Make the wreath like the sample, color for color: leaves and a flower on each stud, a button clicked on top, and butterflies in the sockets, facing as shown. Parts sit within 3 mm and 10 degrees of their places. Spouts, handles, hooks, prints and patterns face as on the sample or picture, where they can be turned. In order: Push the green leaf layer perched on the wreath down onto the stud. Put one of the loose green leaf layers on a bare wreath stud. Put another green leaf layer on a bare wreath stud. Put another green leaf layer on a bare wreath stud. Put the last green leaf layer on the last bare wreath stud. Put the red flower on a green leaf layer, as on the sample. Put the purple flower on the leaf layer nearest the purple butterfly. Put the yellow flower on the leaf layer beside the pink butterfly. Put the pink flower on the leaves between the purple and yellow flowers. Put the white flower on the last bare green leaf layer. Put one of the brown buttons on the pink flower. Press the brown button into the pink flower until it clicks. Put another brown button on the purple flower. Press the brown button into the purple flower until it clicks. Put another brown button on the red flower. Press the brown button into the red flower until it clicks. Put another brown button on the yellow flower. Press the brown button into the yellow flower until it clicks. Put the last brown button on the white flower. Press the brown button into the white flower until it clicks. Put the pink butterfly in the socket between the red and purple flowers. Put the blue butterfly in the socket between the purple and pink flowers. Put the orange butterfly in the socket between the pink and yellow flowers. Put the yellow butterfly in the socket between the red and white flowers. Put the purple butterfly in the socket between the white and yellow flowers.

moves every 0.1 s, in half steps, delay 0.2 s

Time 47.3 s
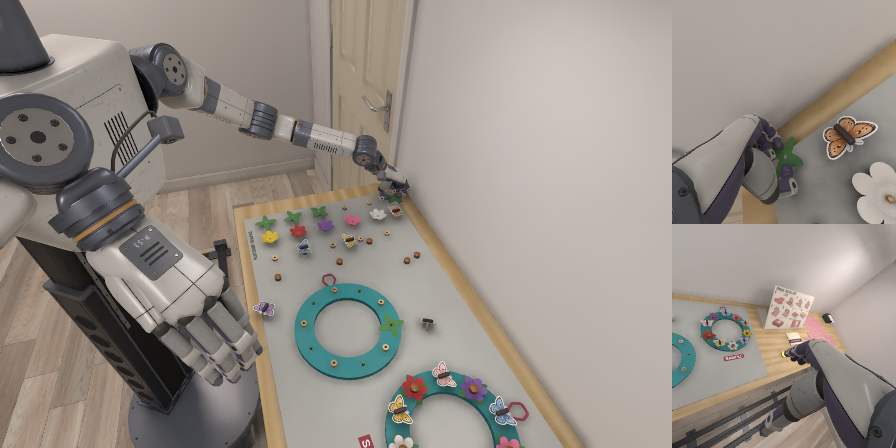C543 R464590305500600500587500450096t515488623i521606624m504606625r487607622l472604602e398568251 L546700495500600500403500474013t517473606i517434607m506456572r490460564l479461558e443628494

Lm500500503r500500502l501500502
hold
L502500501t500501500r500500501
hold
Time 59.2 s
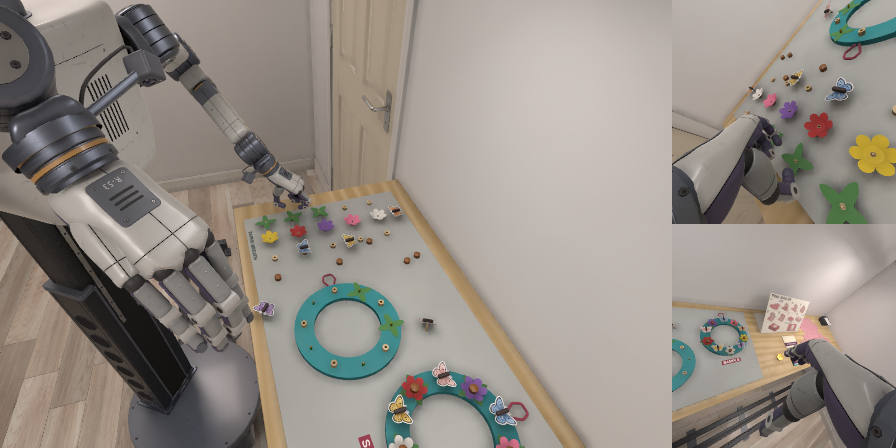C543 R464575305500600500587500450096t515488623i521606624m504606625r487607622l472604602e397553251 L465689468500600499401500513022t517479607i517427608m506457574r490460566l479461560e389592516

L502514501502500501500
L504526501
L504536501
L503534499
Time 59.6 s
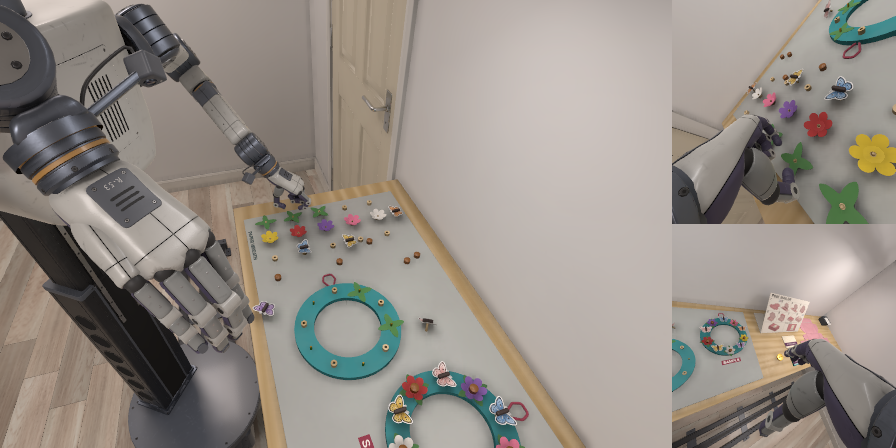C543 R464575305500600500587500450096t515488623i521606624m504606625r487607622l472604602e398553251 L465690468500600500401500513022t517479607i517427608m506457574r490460566l479461560e389593515

L501530498
L498524499
L498514499
L500506500
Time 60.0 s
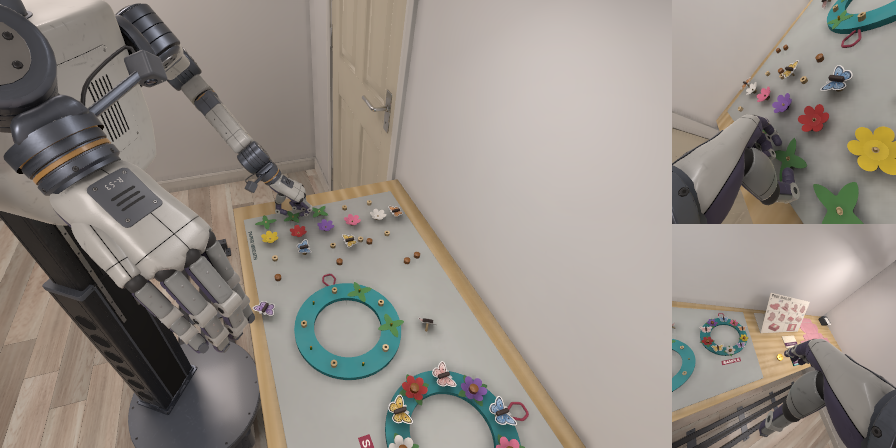C543 R464575305500600500587500450096t515488623i521606624m504606625r487607622l472604602e398553251 L465696468500600500401500513022t517479607i517427608m506457574r490460566l479461560e389598513

hold
hold
hold
Lt500495500i500505500
hold
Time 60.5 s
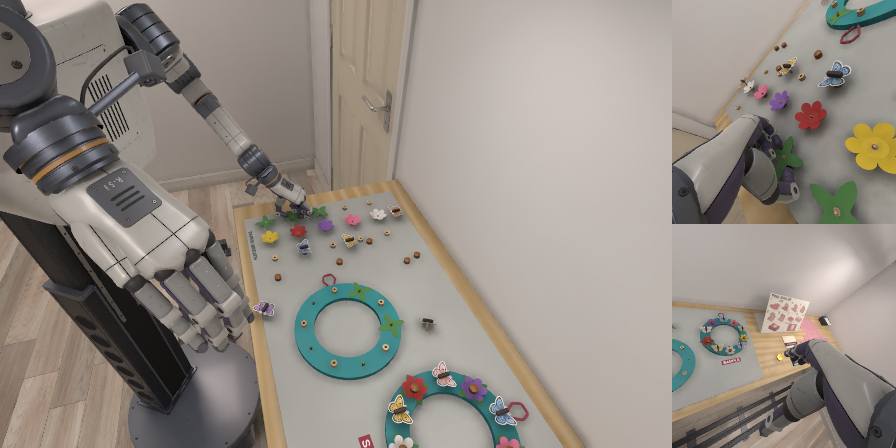C543 R464575305500600500587500450096t515488623i521606624m504606625r487607622l472604602e398553251 L465698468500600500401500513022t517479607i517427608m506457574r490460566l479461560e389600512

hold
Li500505500
Lt500499500
Lt500503500i500501500
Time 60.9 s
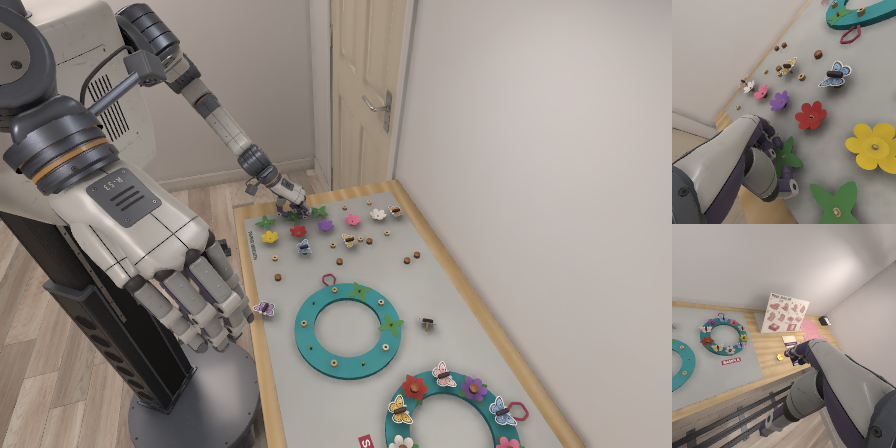C543 R464575305500600500587500450096t515488623i521606624m504606625r487607622l472604602e398553251 L465698468500600500401500513015t517474607i517432608m506457574r490460566l479461560e389600512

Lt500502499m500500499r500500499l500500499
Lt500500499i500502499m500500498r500500498l500500498
Lt500498499
Lt500498500m500500498r500500498
Li500500501m500500502r500500502l500500501
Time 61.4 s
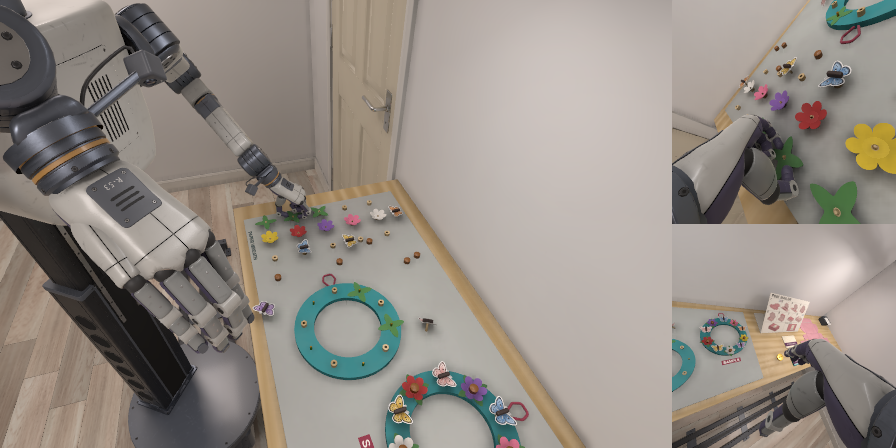C543 R464575305500600500587500450096t515488623i521606624m504606625r487607622l472604602e398553251 L465698468500600500401500513015t517476606i517434608m506457573r490460565l479461559e389600512

Li500501500m500500501r500500501
L500500500m500499500r499500500l501500500
L500494500i500502499m500500498r500500498
L501472496t500499500l501499498
L503450484500502500500i500501500
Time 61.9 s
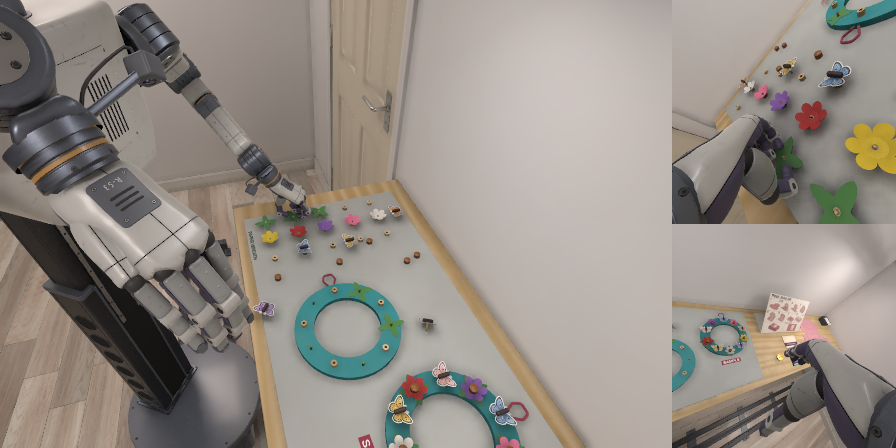C543 R464575305500600500587500450096t515488623i521606624m504606625r487607622l472604602e398553251 L465698468500600500401500513013t517474606i517435608m506457573r490460565l478461559e389600512

L506438456500504500500i500501500m500500499
L511442426500506500500
L516462404500506500500t500499500
L520480393500506500500e534560471
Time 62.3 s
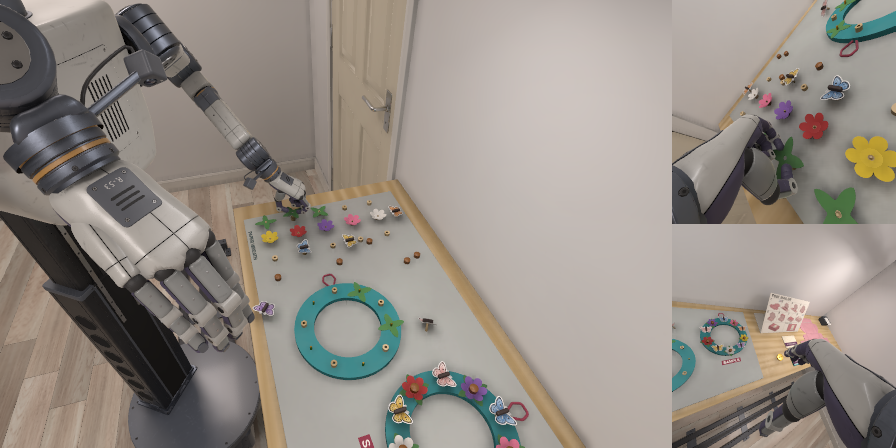C543 R464575305500600500587500450096t515488623i521606624m504606625r487607622l472604602e398553251 L466692467500600500401500514012t517473606i518436607m506457571r490460563l479460557e390596514

L519494388500508500500e534576459
L518498386500508500500e534582448
L518500386500508500500
L519498388498508499500
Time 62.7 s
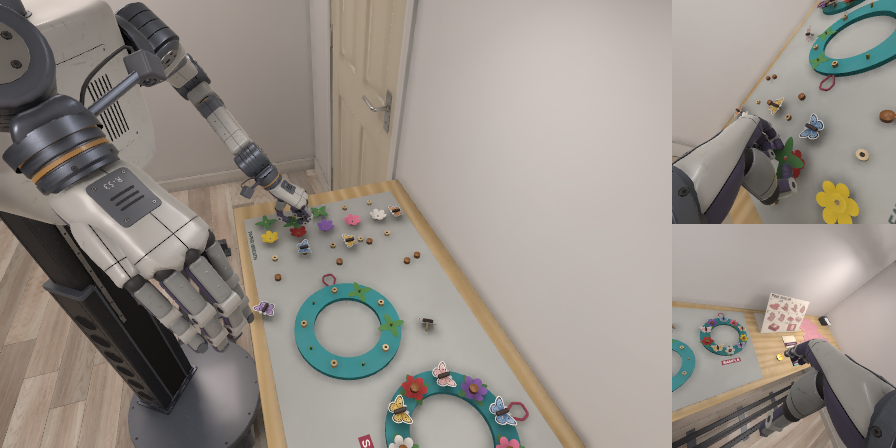C543 R464575305500600500587500450096t515488623i521606624m504606625r487607622l472604602e398552251 L469685445500600501402500519011t517473607i518436607m506457571r490460563l479460557e396606509

L520500387497510501500
L519500388499510502500
L518500386500510500500
L517500388500510500500
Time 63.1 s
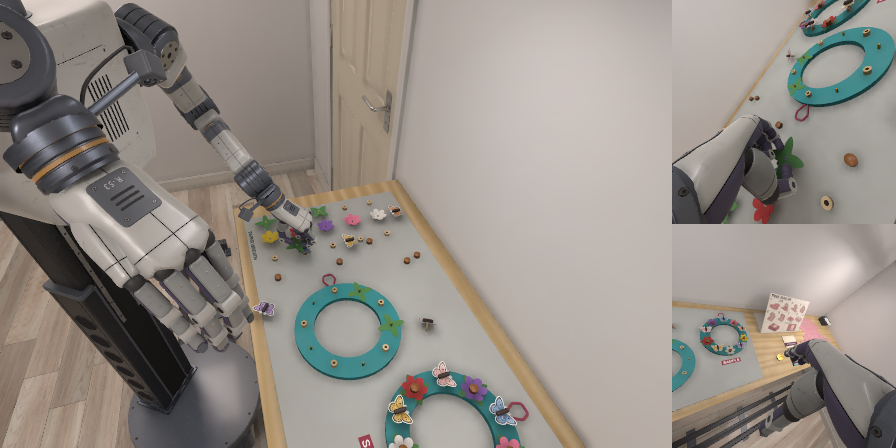C543 R464575305500600500587500450096t515488623i521606624m504606625r487607622l472604602e398553251 L473685425500600500403500524011t517473607i518436608m506457571r490460563l479460557e402622496

L518500386498510499500
L519500388498508499500e540544410
L520500387500508500500e541538406
L519500388500508500500e541530406
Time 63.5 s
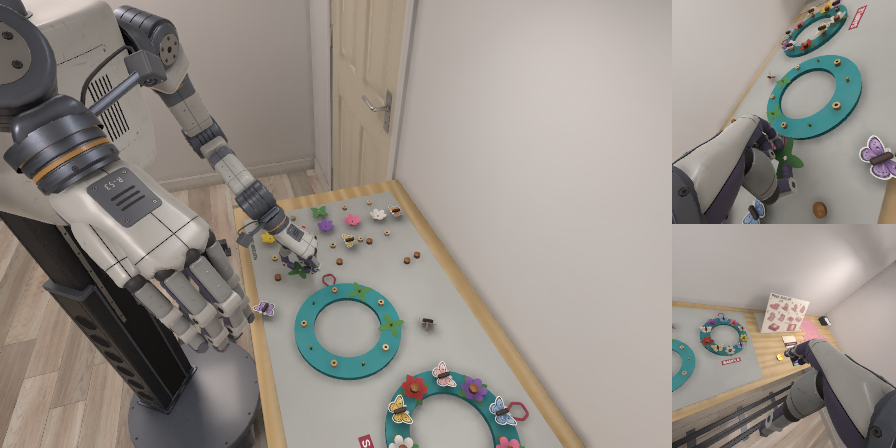C543 R464575305500600500587500450096t515488623i521606624m504606625r487607622l472604602e398553251 L477685400500600500405500531011t517473607i518436608m506457571r490460563l479460557e408634478

L517498388500508500500
L517500388500508500500
L517504390498506499500e551506413
L517510402498504499500e555498427
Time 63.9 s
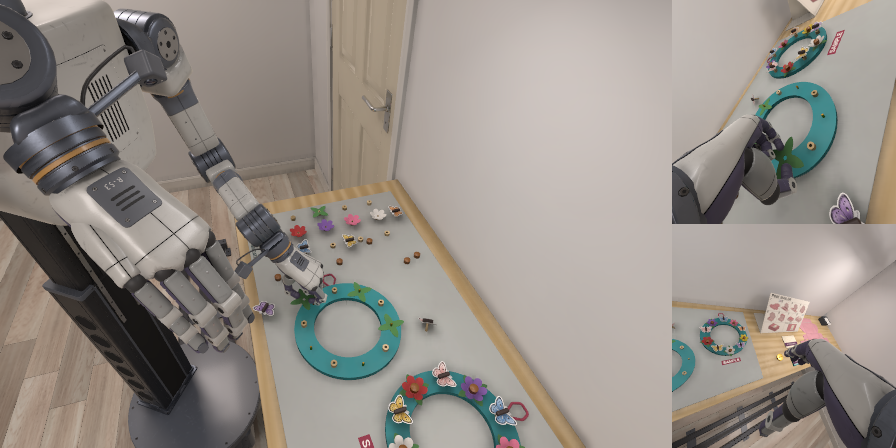C543 R464575305500600500587500450096t515488623i521606624m504606625r487607622l472604602e398553251 L481685378500600501407499536011t517473607i518436608m506457571r490460563l479460557e417641459

L513518426e539496445
L509522452500502500500
L502516480
hold
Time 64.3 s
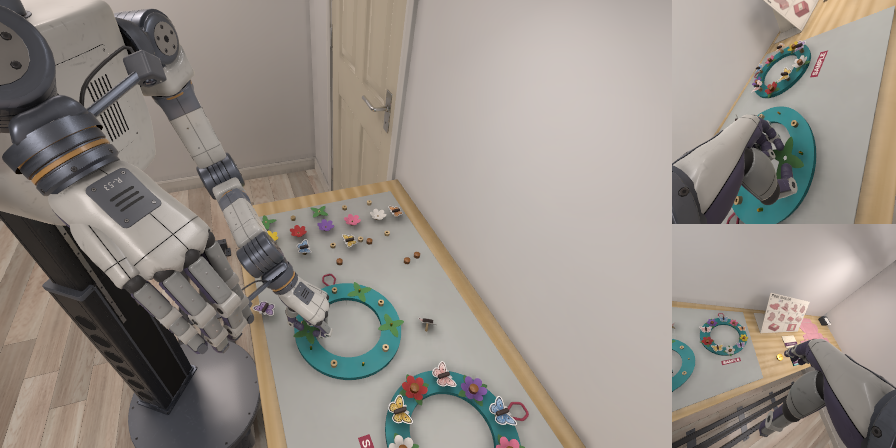C543 R464575305500600500587500450096t515488623i521606624m504606625r487607622l472604602e398552251 L484687359500600500408500539011t517473607i518436608m506457571r490460563l479460557e426641444

hold
hold
L504522501
L504542499500498500500
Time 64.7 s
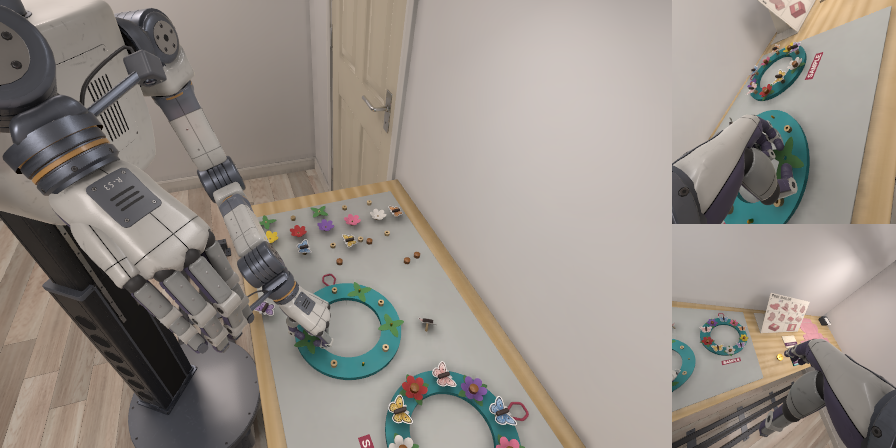C543 R464575305500600500587500450096t515488623i521606624m504606625r487607622l472604602e398552251 L484689356500600500408500540011t517473607i518436608m506457571r490460563l479460557e426641442

L504544501
L500530500
L500516500
hold
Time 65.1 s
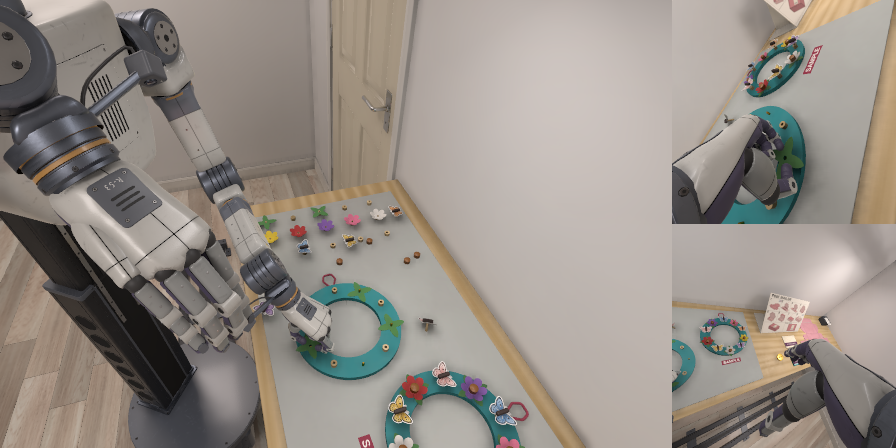C543 R464575305500600500587500450096t515488623i521606624m504606625r487607622l472604602e398553251 L485695356500600500408500539011t517473607i518436608m506457571r490460563l479460557e426641441

hold
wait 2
L500498500t500503500i499497500m500500502r500500501l500500501
Lt500506501i499492500m500500503r500500502l500500502
L500494500t500506500i499491500m500500504
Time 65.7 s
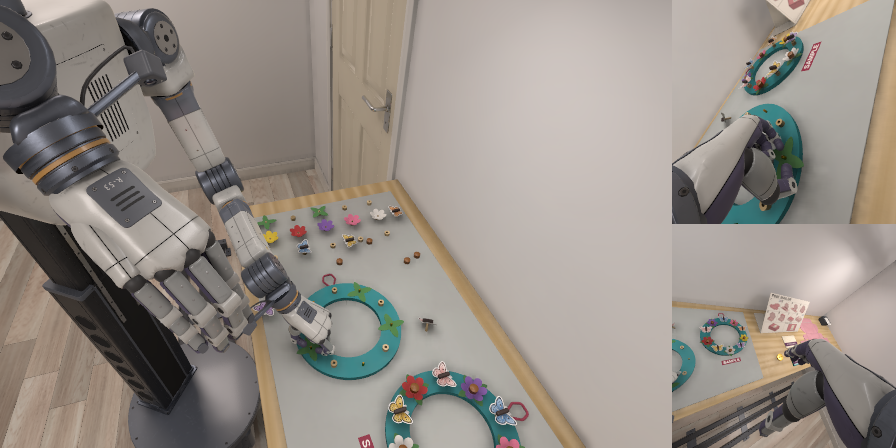C543 R464575305500600500587500450096t515488623i521606624m504606625r487607622l472604602e398553251 L485697356500600500408500539011t517473607i518436608m506457571r490460563l479460557e425642441

L499476502m500500502r500500502
L498458506l500501501
L493450523500494500500
L483454547500488500500e492500544
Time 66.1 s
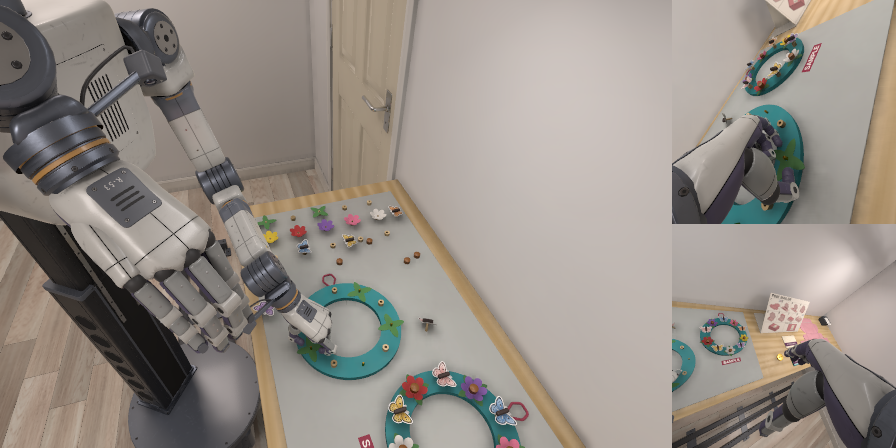C543 R464575305500600500587500450096t515488623i521606624m504606625r487607622l472604602e397553251 L485695356500600500408500539021t517479607i517428608m506457574r490460565l479460559e425641441

L471468577500478500500e477500564
L462482597500470500500
L459494609500462500500
L456498610500458500500
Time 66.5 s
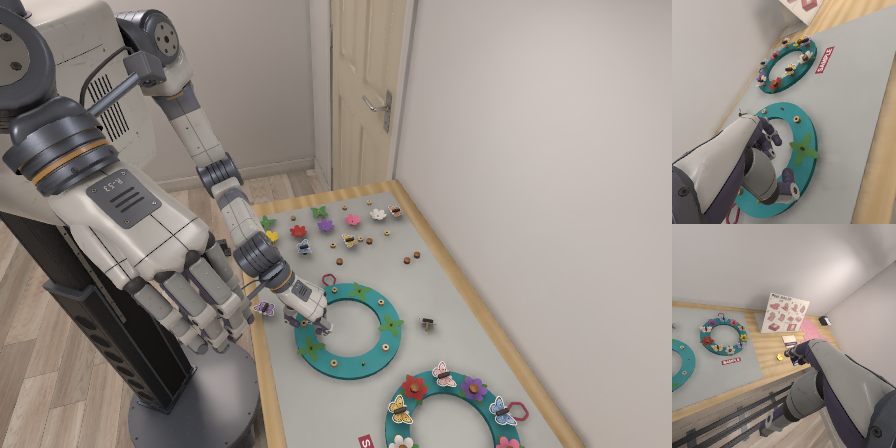C543 R464575304500600500587500450096t515488623i521606624m504606625r487607622l472604602e397553251 L482686364500600500405500532022t517479606i517427608m506457574r490460566l479461560e423642448

L459500609500454500500
L459502609502452501500e427488550
L459502609502448501500e429484544
L459502609502446501500e428482540
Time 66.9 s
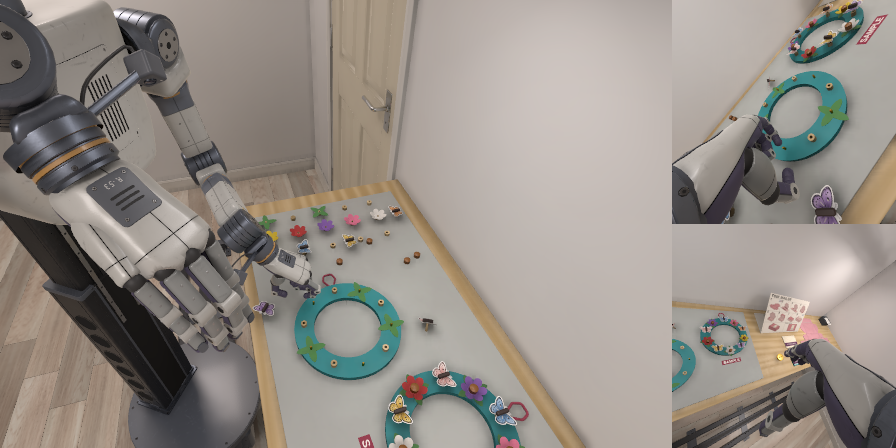C543 R464575305500600500587500450096t515488623i521606624m504606625r487607622l472604602e397553251 L473685386500600499400500505022t517479606i517427608m506457574r490460566l479461560e409641461

L459500609500446500500e428480534
L458502610502446501500e427476531
L458500610502446501500e430472528
L459500607502446501500e435470525
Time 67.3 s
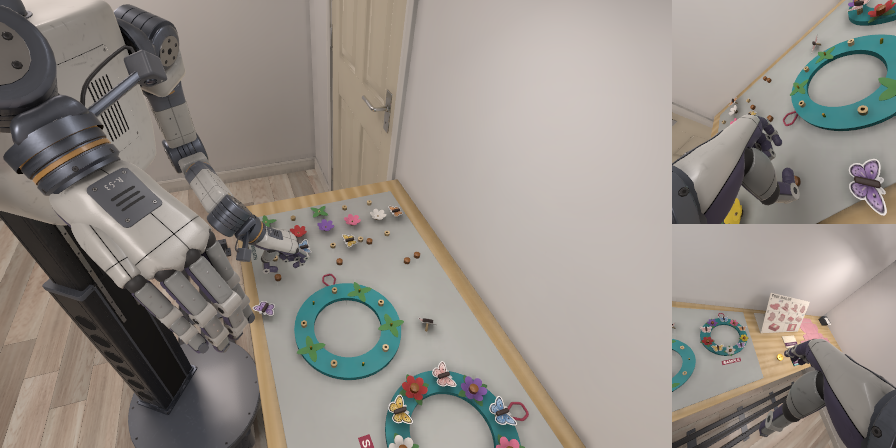C543 R464575305500600500587500450096t515488623i521606624m504606625r487607622l472604602e397553251 L465685407500600499405500469022t517479606i517427608m506457574r490460566l479461560e395637470

L459502609502448501500e437468526
L459502609502450501500e441466527
L459502609500454500500e442462530
L459500609500456500500e444458530
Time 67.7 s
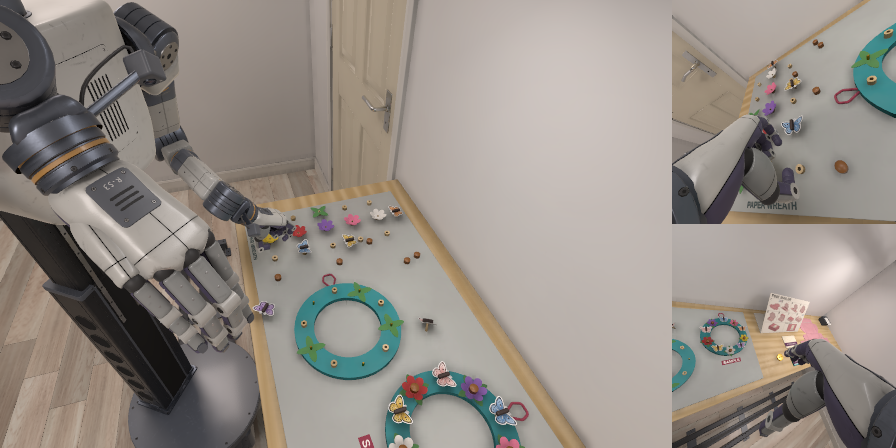C543 R464575305500600500587500450096t515488623i521606624m504606625r487607622l472604602e397552251 L457685429500600500422500437022t517479606i517427608m506457574r490460566l479461560e381631475

L457504606502462501500e448454530
L462508599502468501500e457454530
L470518579502478501500
L480524555500486500500
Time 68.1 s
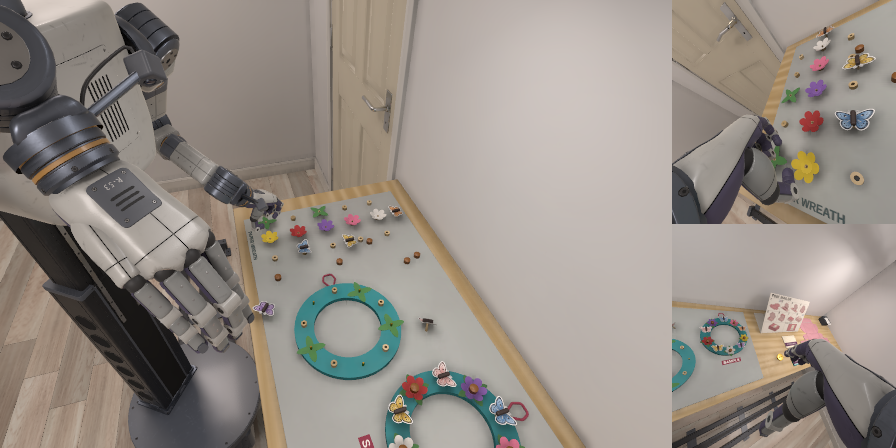C543 R464575305500600500587500450096t515488623i521606624m504606625r487607622l472604602e397553251 L448685450500600499444499417022t517479606i517427608m506457574r490460566l479461560e370623481

L490518524
L496508507
hold
L500500500
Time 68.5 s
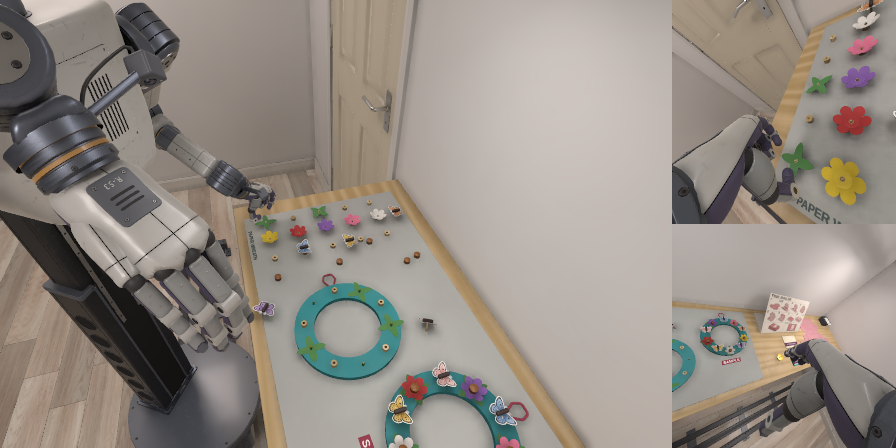C543 R464575305500600500587500450096t515488623i521606624m504606625r487607622l472604602e397553251 L444689462500600499454499411022t517479606i517427608m506457574r490460566l479461560e365617485

hold
L502514501502500501500
L502540501
L503550499
L501542498
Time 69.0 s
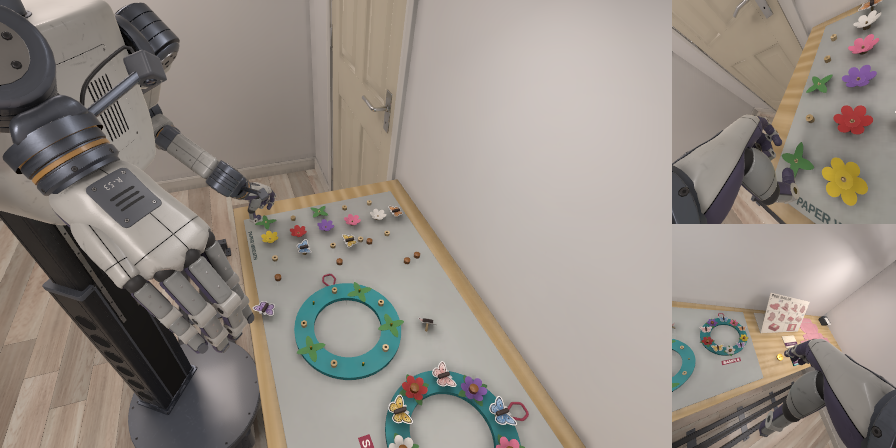C543 R464575305500600500587500450096t515488623i521606624m504606625r487607622l472604602e397552251 L444690462500600500454500411022t517479606i517427608m506457574r490460566l479461560e365618485

L501524498
L500510500501502498500
hold
L499500502500500500500
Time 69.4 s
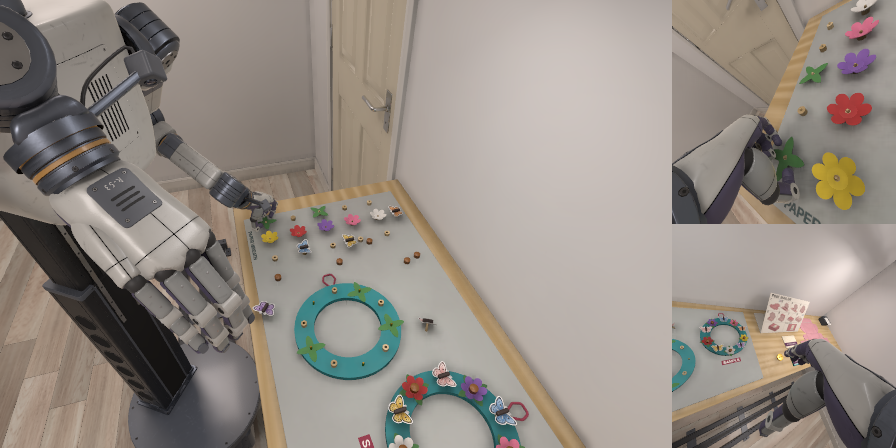C543 R464575305500600500587500450096t515488623i521606624m504606625r487607622l472604602e398552251 L444698462500600500454500411022t517479606i517427608m506457574r490460566l479461560e367620482

L500500500
hold
Lt500495500i500505500
hold
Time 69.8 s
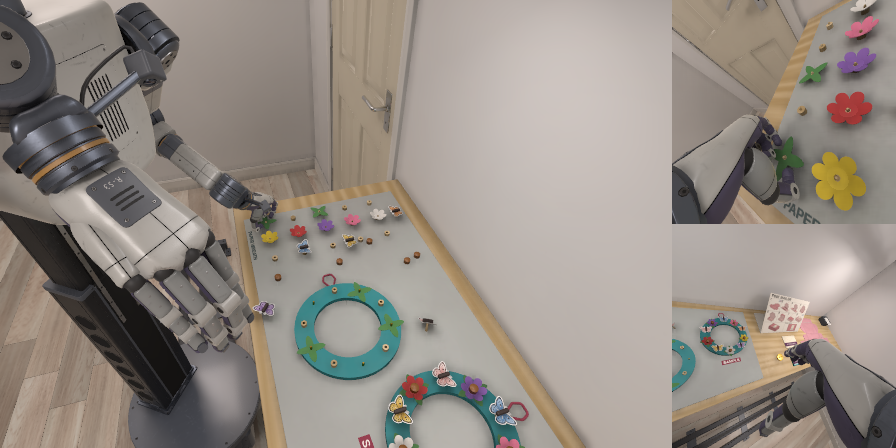C543 R464575305500600500587500450096t515488623i521606624m504606625r487607622l472604602e398552251 L444698462500600500453500412022t517479606i517427608m506457574r490460566l479461560e367620482

hold
Li500504500
Lt500499500
Lt500499500i500503500
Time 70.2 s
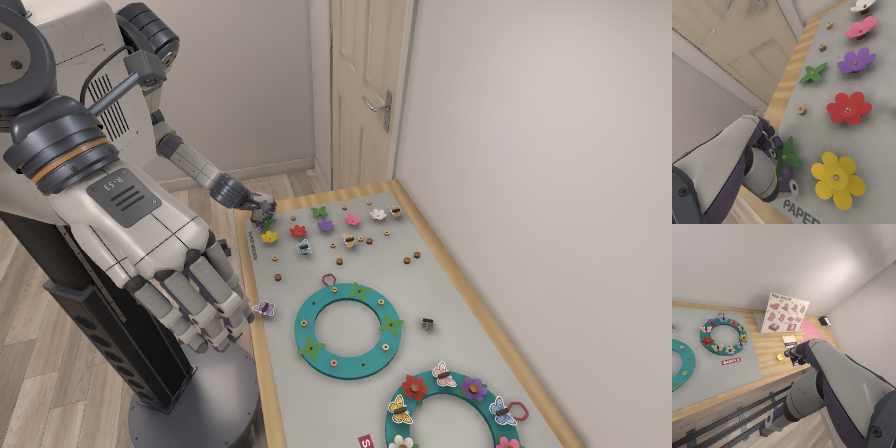C543 R464575305500600500587500450096t515488623i521606624m504606625r487607622l472604602e398552251 L444698462500600500453500412016t517475607i517431608m506457574r490460566l479461560e367620482

Lt500498500i500501500
Lt500501499m500500499r500500499l500500499
L500500500i500501499m500500498r500500498l500500498
L500498500t500500499i500503499e504500508
L500496500m500500498r499500498l500499498
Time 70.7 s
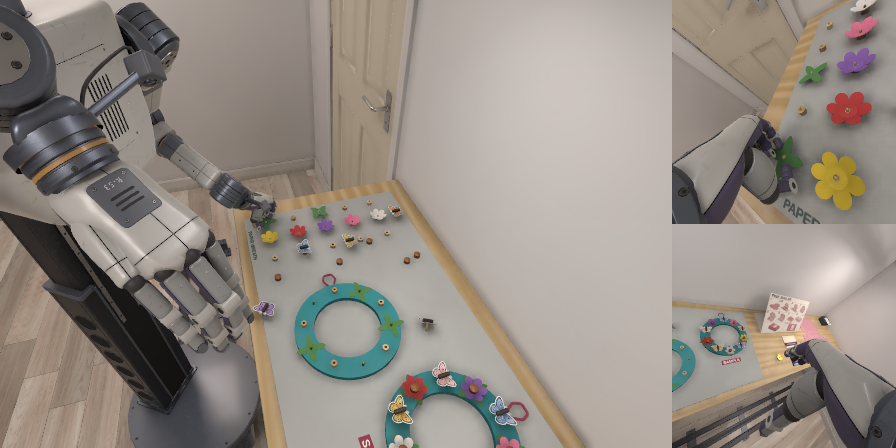C543 R464575305500600500587500450096t515488623i521606624m504606625r487607622l472604602e397552251 L444698462500600500453500412013t517474607i517434608m506457574r490460566l479461559e367620482

L500494500
L500490500i500500501m500500502r500500502l500500502
L500478500m500500501r500500501l501500501
L503464499500502500500t500499500i500501500
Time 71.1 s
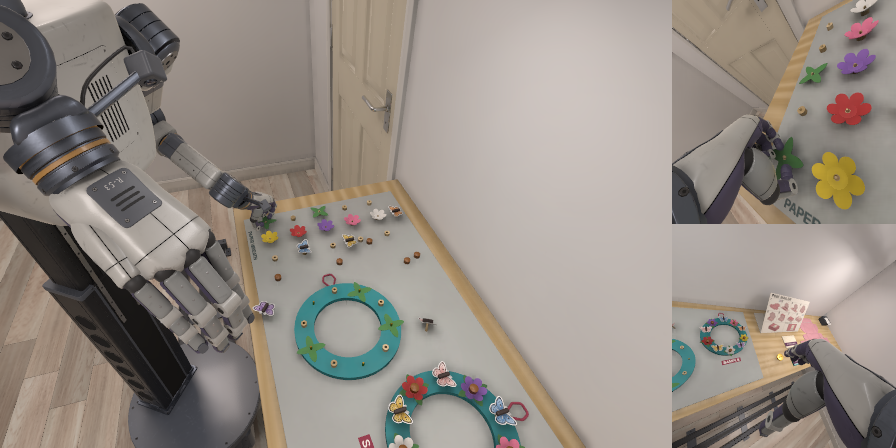C543 R464575305500600500587500450096t515488623i521606624m504606625r487607622l472604602e398553251 L444697462500600500453500412012t517474606i518436607m506457571r490460564l478460557e367620483

L509452486500508500500i500501499m500500498r500499498l501500499
L517446468500516500500l500500499
L532456439500528500500e532514506
L544472415500540500500i500501500l500500499e550528501
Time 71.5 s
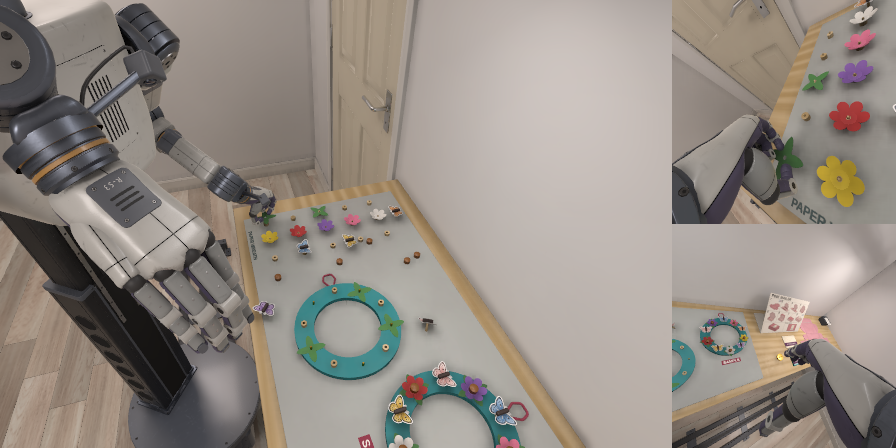C543 R464575305500600500587500450096t515488623i521606624m504606625r487607622l472604602e398553251 L445691461500600500452500412012t517473606i518436608m506457572r490460564l479460558e366619484

L552488403500552500500t501499500e563534499
L553496399500558500500e568534499
L553498399500562500500e573528502
L553500399498566499500
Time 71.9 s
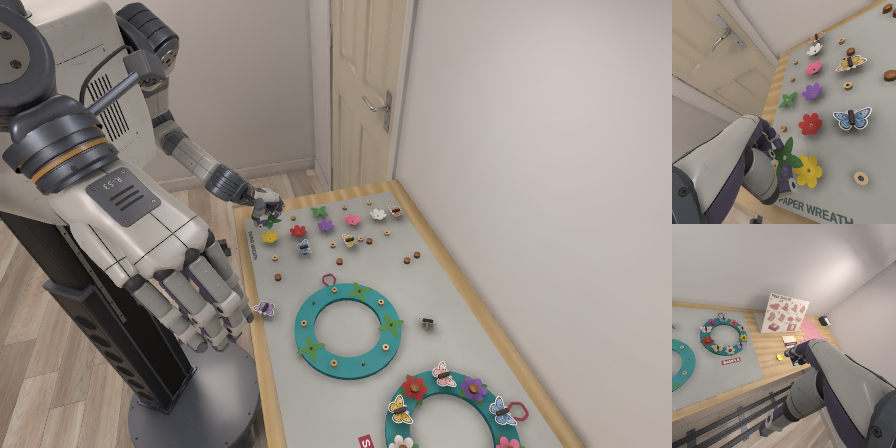C543 R464575305500600500587500450096t515488623i521606624m504606625r487607622l472604602e398553251 L452685447500600501432500427011t517473606i518436608m506457571r490459563l479460557e374623484

L553500399497568501500
L551500399497570501500
L551500399498568499500
L553500401498566499500l500500501
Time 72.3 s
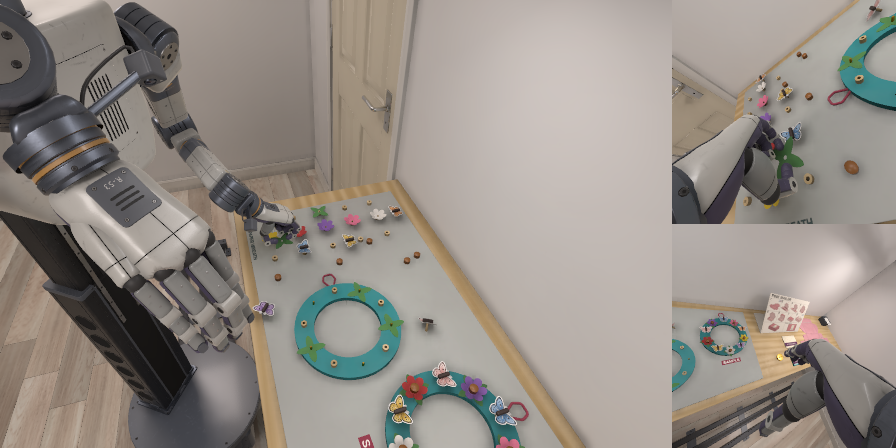C543 R464575305500600500587500450096t515488623i521606624m504606625r487607622l472604602e398552251 L463685427500600501407500463011t518473606i518436608m506457571r490459563l479460557e389629484

L553500399497564501500m500500501r500500501e600516484
L553500399497560501500e600514476
L553504401497552501500t500501500e592514462
L549508407498544499500e580512452
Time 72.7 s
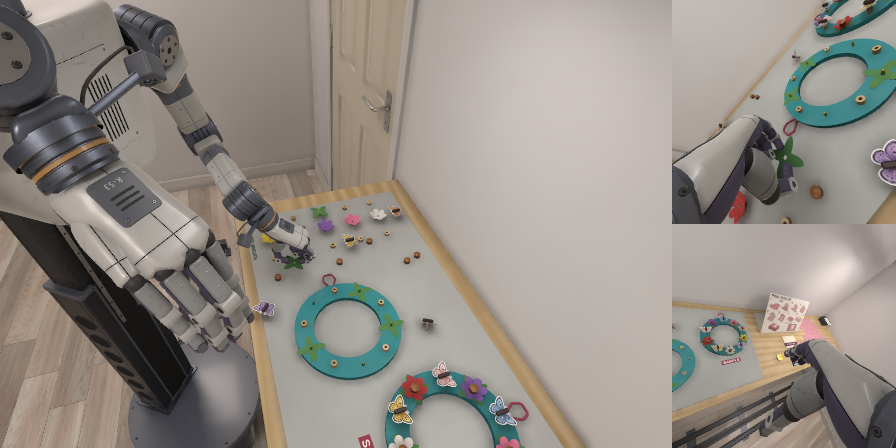C543 R464575305500600500587500450096t515488623i521606624m504606625r487607622l472604602e398553251 L473684407500600501400500508011t518473606i518436608m506457571r490459563l478460557e407632482

L538516426498530499500
L524522451498518499500t500499500
L510518476
L502508492i500501500m500499499r500500499
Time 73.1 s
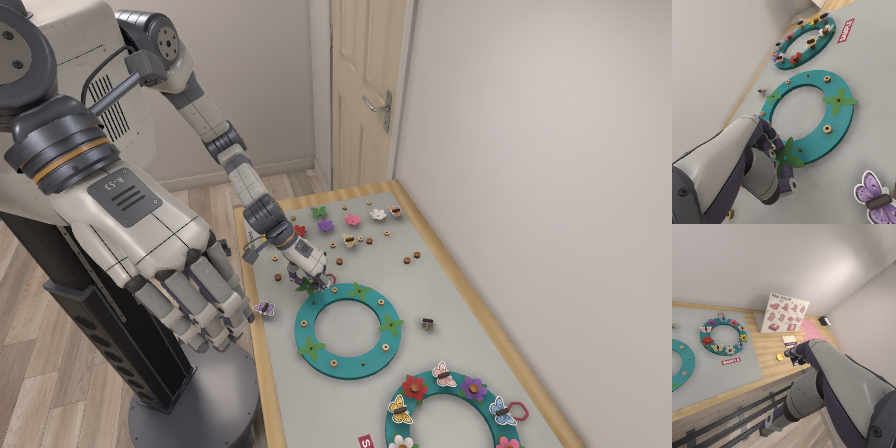C543 R464575305500600500587500450096t515488623i521606624m504606625r487607622l472604602e398553251 L483686390500600501407500538012t518474606i518436608m506457572r490459564l478460558e423635474

Lt500499499l501500499
L500500500
hold
L503512499m500500501r500500501l500500501
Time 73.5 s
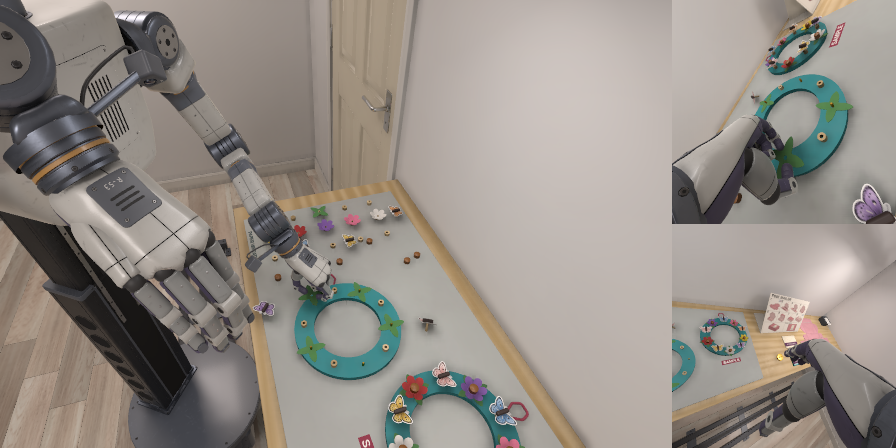C543 R464575305500600500587500450096t515488623i521606624m504606625r487607622l472604602e398553251 L484688387500600500409500541012t518473607i518436608m506456571r490459563l479461558e425636471

L504534499500502500500
L506544502m500500502
L504538501
L502522501
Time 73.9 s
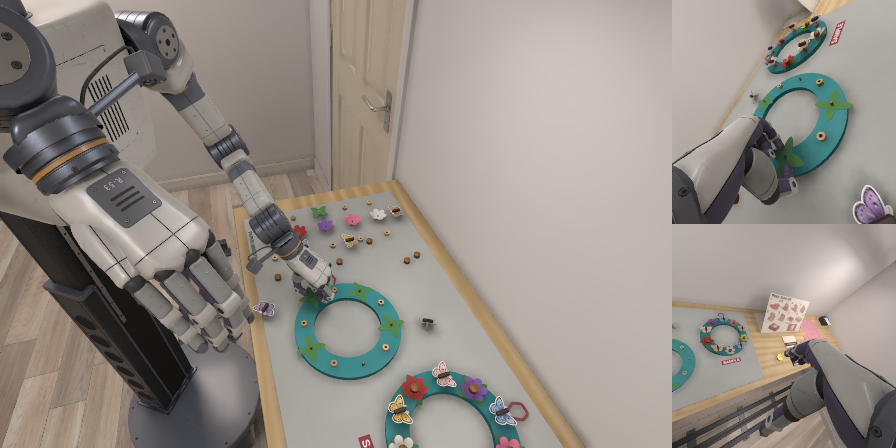C543 R464575305500600500587500450096t515488623i521606624m504606625r487607622l472604602e398553251 L485690386500600500409500541012t518473606i518436608m507456571r490459564l479461557e424636471

L498510499r500500501
Ll500500501
hold
hold
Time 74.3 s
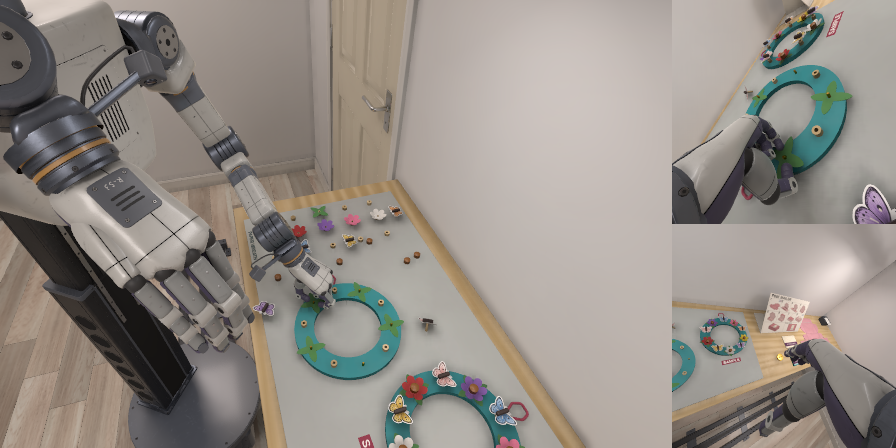C543 R464575305500600500587500450096t515488623i521606624m504606625r487607622l472604602e398553251 L485696387500600500409500541012t518473606i518436608m507456573r490459564l479461558e424636470

Lt499500500
L502498501t500502500i500498499m500500501
L500496500t499505502i499494500r500501501
L500492500t499506501i499491500m500500501l500500501
L500478500t499505500
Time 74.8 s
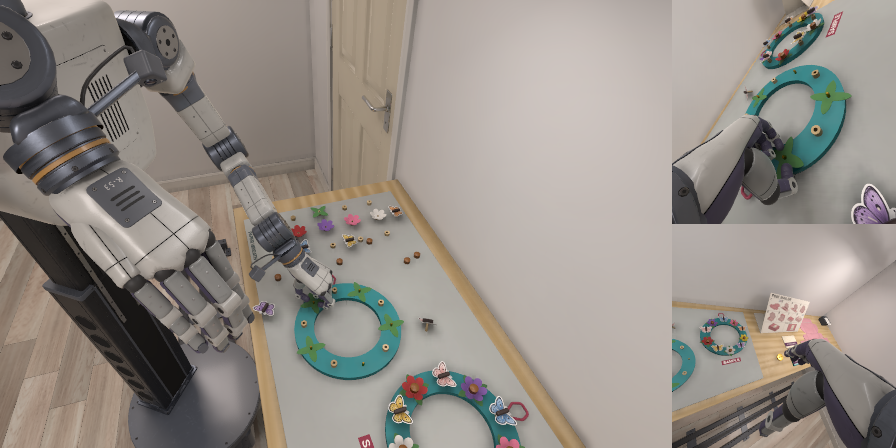C543 R464575305500600500587500450096t515488623i521606624m504606625r487607622l472604602e398553251 L485696387500600500409500541012t517473606i518436608m507456573r490459565l478461559e424636470

L501460504
L501450523500498500500t500501499
L501452549499494502500
L500468580499488502500e490470564
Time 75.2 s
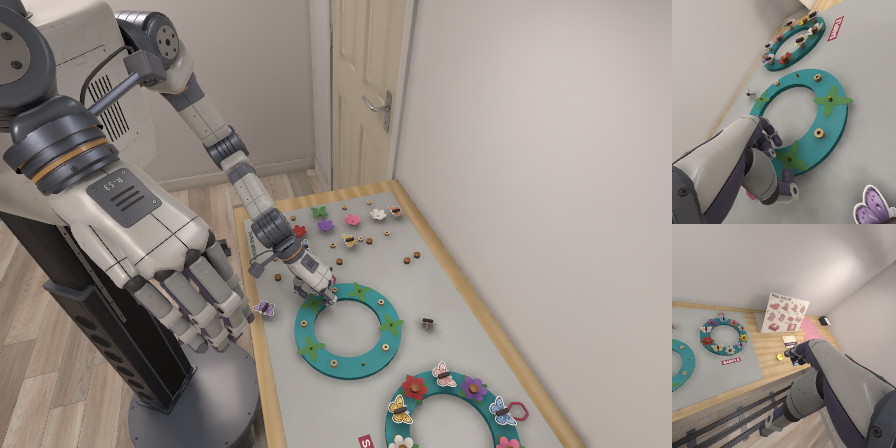C543 R464575305500600500587500450096t515488623i521606624m504606625r487607622l472604602e398553251 L485692387500600500409500541022t516479607i517427608m507456574r490460566l478461560e424636471

L499482601500482500500e480462575
L500494611502478501500
L501498614500476500500
L501500614500474500500
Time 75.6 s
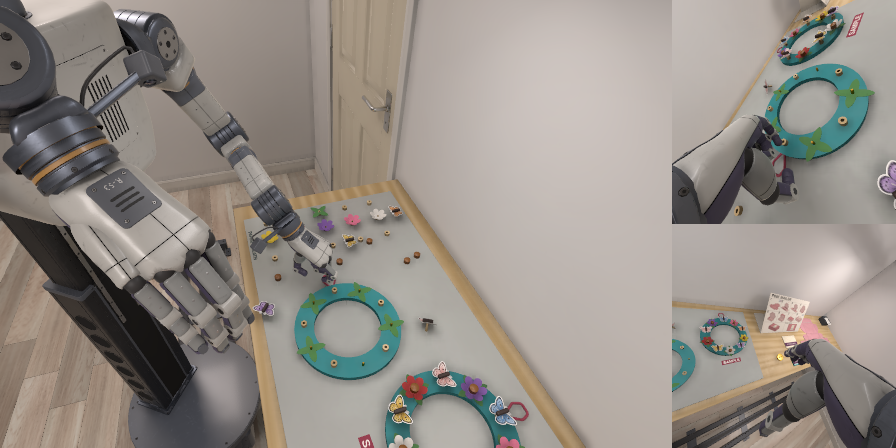C543 R464575305500600500587500450096t515488623i521606624m504606625r487607622l472604602e398553251 L485685400500600500406500534023t516480606i517427608m507456574r490460566l478461560e422631483

L501500614500472500500
L501500614502470501500
L499500613502470501500e470450553
L499500615500470500500e473446552
